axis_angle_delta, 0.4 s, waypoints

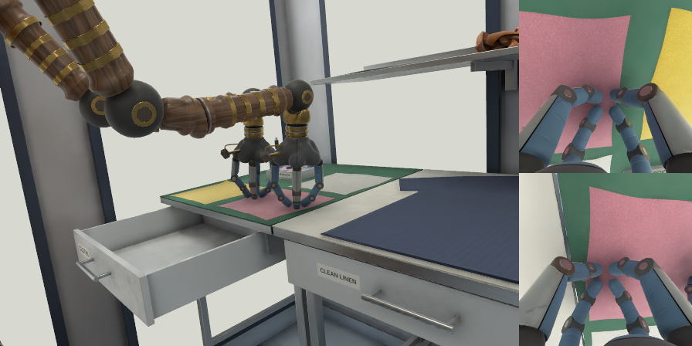R 703 -144 819, 0 14 -99, 71 70 10, 22, tips 0 -20 177, 21 0 178, 0 21 178, -20 0 177. L 716 54 818, 0 14 -99, -71 70 10, 23, tips 0 23 178, 20 0 177, 0 -19 177, -22 0 178. Base. Camera 1 -883 1083, 61 77 -17, 77 -63 -11

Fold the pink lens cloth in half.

right position: 0.0 -0.4 -0.2; rotation: -0.35 0.90 -0.25 0.1; gripper: 0.0; thumb: 0.0 1.9 -1.1; index: -3.1 0.0 -2.0; middle: 0.0 -3.1 -2.0; ring: 2.9 0.0 -1.9
left position: 0.0 -0.4 -0.2; gripper: 0.0; thumb: 0.0 -1.5 -0.7; index: -1.8 0.0 -0.8; middle: 0.0 1.8 -0.8; ring: 1.9 0.0 -0.9
base: 0.0 0.0 0.0
